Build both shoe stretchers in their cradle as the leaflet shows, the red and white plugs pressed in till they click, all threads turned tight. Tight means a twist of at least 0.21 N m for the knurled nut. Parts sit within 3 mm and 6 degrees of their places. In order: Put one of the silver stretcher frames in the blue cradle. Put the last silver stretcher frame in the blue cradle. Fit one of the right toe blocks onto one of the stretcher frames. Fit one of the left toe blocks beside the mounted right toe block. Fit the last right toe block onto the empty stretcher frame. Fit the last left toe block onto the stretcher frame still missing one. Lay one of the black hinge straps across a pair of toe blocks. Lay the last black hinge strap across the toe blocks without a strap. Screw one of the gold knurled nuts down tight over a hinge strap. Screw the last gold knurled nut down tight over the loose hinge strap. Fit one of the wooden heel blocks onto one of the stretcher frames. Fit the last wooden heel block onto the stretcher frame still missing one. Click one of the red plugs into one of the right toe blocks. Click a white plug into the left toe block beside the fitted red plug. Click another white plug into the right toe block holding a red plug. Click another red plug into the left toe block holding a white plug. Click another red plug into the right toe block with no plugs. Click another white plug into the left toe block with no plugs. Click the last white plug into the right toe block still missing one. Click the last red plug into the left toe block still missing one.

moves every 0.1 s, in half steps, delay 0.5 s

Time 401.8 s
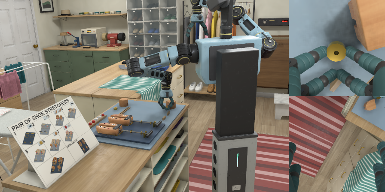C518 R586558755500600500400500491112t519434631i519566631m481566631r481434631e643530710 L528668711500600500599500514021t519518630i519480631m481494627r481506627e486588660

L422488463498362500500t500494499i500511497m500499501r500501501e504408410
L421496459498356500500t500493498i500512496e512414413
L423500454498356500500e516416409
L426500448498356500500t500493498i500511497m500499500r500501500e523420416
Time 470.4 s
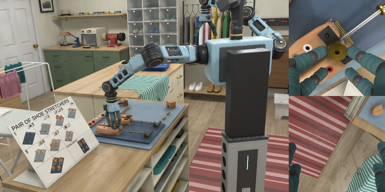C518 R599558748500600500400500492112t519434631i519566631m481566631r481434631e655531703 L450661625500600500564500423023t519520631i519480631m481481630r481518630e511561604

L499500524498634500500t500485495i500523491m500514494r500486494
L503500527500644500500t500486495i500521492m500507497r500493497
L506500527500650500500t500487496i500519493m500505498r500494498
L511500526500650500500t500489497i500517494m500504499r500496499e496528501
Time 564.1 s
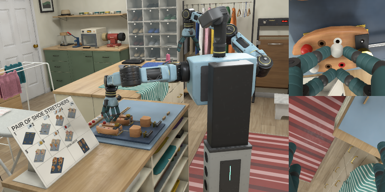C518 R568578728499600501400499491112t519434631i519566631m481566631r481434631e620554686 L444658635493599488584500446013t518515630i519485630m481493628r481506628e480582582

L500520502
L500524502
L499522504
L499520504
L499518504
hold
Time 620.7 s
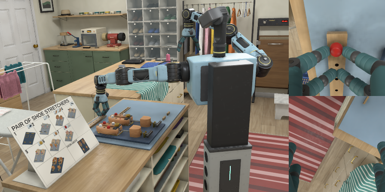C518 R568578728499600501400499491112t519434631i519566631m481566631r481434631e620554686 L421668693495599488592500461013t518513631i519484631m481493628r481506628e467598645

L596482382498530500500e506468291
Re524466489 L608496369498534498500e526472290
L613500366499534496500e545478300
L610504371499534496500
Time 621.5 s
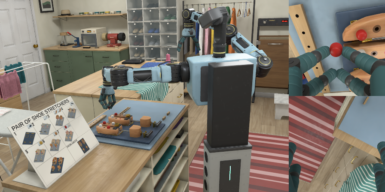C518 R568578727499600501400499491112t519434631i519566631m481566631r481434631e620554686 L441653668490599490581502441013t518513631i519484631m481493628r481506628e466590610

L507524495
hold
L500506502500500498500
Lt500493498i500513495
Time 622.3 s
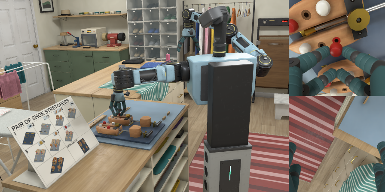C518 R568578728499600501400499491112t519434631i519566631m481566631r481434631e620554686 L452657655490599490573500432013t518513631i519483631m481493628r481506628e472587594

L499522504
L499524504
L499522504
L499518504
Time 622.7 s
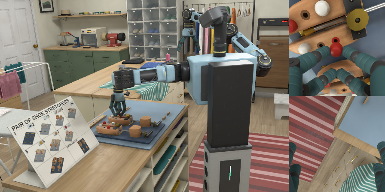C518 R568578728499600501400499491112t519434631i519566631m481566631r481434631e620554686 L452658655491599490573500432014t518514631i519484631m481493628r481506628e472587594

L499518504
hold
L499510504502500500500
Le524500457
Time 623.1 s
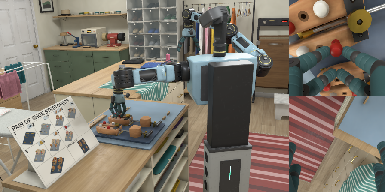C518 R568578728499600501400499491112t519434631i519566631m481566631r481434631e620554686 L452660655491599490573500432014t518514631i519484631m481493628r481506628e471587594

hold
hold
hold
hold
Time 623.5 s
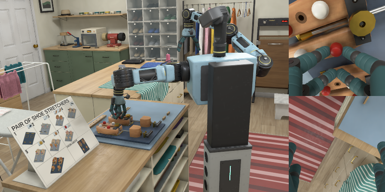C518 R568578728499600501400499491112t519434631i519566631m481566631r481434631e620554686 L452662655491599490573500432014t518514631i519484631m481493628r481506628e471587595

Lt500494498i500509497m500502499r500498499
L500500502t500498499i500503499m500501500r500499500
L502498502t500501500i500499500m500499500r500501500
L501496504t500503500i500497500m500497500r500503500
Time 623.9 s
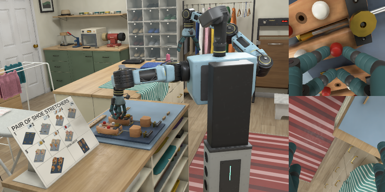C518 R568578728499600501400499491112t519434631i519566631m481566631r481434631e620553686 L452663655491599491573501432014t518514631i519484631m481493628r481506628e471588594

L499490504498500500500t500504500i500496500m500496500r500504500
L499486506t500499500i500501500m500494503r500506503
L499486506t500494498i500508498m500501501r500499501
L499490506t500497500i500504500m500496502r500504502
Lt500497499i500504499m500502500r500498500
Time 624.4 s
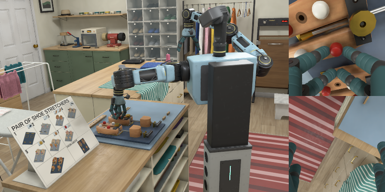C518 R568578728499600501400499491112t519434631i519566631m481566631r481434631e620553686 L452662655491599491573501432017t518516631i519482631m481492628r481508628e471588594

Lt500501501i500500501m500497501r500504501
Lr500503501
Lt500498501i500503501m500501501r500500501
Lt500497499i500503499m500503499r500497499
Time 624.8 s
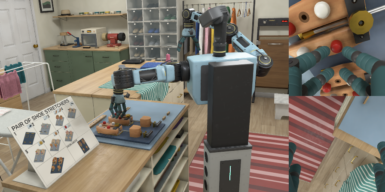C518 R568578728499600501400499491112t519434631i519566631m481566631r481434631e620553686 L452660655491599490573500432011t518513630i519485630m481489630r481511630e471588594

Lt500490496i500515494m500515494r500484494
Lt500496498i500505498m500504498r500495498
L499504504t500493497i500511495m500510495r500490495
L500514502t500504503i500495503m500495503r500505503
L500522502t500504502r500505503
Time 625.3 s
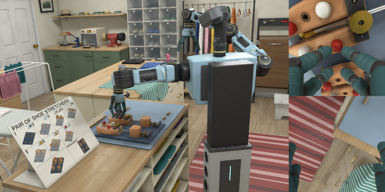C518 R568578728499600501400499491112t519434631i519566631m481566631r481434631e620553686 L452659655491599490573500432008t518512631i519487631m481488631r481512631e471587594

L500528502
L499528504m500498501r500502501
Lt501503501i500497502
L497524504t501504502i500497502
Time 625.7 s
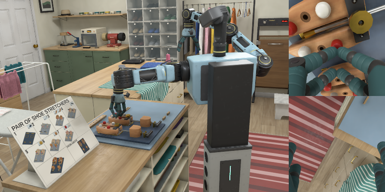C518 R568578728499600501400499491112t519434631i519566631m481566631r481434631e620553686 L452660655491599490573500432000t518507629i519494628m481494628r481506628e471587595

hold
Li500496503
L498524502496500501500t501504503
Lt501505503i500495503
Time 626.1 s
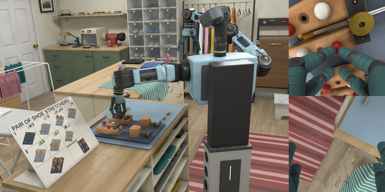C518 R568578727499600501400499491112t519434631i519566631m481566631r481434631e620553686 L452661655491599491573501432002t518509630i519491630m481489631r481511631e471587595

hold
Lt501506503i500494504
L497522504
L498514502t501507503
L498506502t501510503i500490504m500497500r500503500
L498500502t501511503i500489503
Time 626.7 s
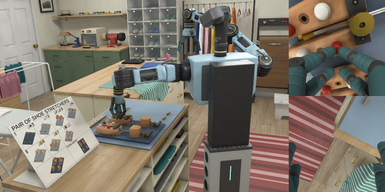C518 R569578727499600501400499491112t519434631i519566631m481566631r481434631e620554686 L452661656491599492573501432002t518509630i519491630m481489631r481511631e471588595

L498492502i500488503e524498457
Re524468487 L500480502t500498499i500489503
L502466502t499499498i500495499m500495500r500505500
L504450503t499511498i500488498m500483500r500517500
L502434502i500490498
L508414499
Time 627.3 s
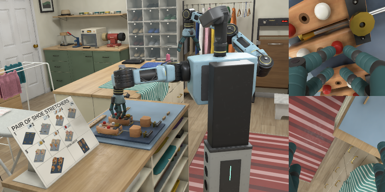C518 R568578728499600501400499491112t519434631i519566631m481566631r481434631e620554686 L452661656491599490573500432020t519520633i519483633m481487631r481513631e471587595

L517398496i500497499
L536390489
L549392482
L557410477e547480434
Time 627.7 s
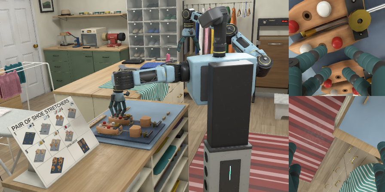C518 R568578728499600501400499491112t519434631i519566631m481566631r481434631e620554686 L452655655490599490573501432034t519524632i519474632m481477632r481522632e472588593

L553434479e549476434
L538462487e544482439
L521482495e537494452
Le534498454
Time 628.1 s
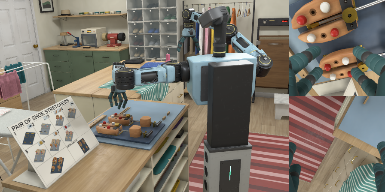C518 R568578728499600501400499491112t519434631i519566631m481566631r481434631e620554686 L456637654490599491573501432044t518530631i519470631m481470631r481530631e474586590

hold
hold
hold
hold
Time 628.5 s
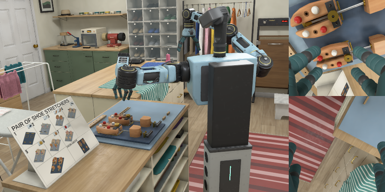C518 R568578727499600501400499491112t519434631i519566631m481566631r481434631e620554686 L463629650490599490573501432044t518530631i519469631m481470631r481530631e476583587

hold
L499500506
L499498508
hold
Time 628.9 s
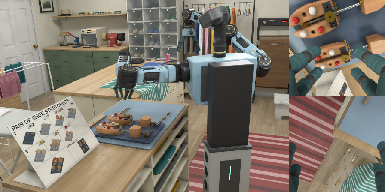C518 R568578728499600501400499491112t519434631i519566631m481566631r481434631e620554686 L464629650490599490573500432044t518530631i519469631m481470631r481530631e476583587

hold
hold
hold
hold
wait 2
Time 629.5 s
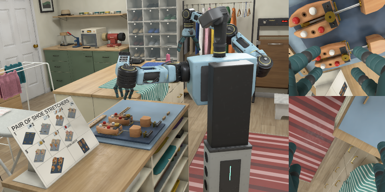C518 R568578728499600501400499491112t519434631i519566631m481566631r481434631e620554686 L464628651491599490573500432044t518530631i519469631m481470631r481530631e476583588

hold
hold
hold
hold
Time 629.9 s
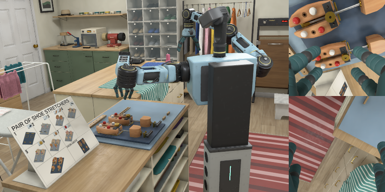C518 R568578728499600501400499491112t519434631i519566631m481566631r481434631e620554686 L464628651491599490573500432044t518530631i519469631m481470631r481530631e476583588

hold
hold
hold
hold
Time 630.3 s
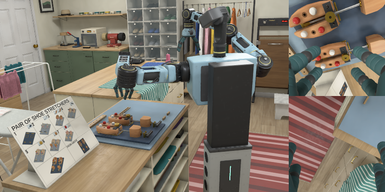C518 R568578728499600501400499491112t519434631i519566631m481566631r481434631e620554686 L464628651491599490573500432044t518530631i519469631m481470631r481530631e476583588

done
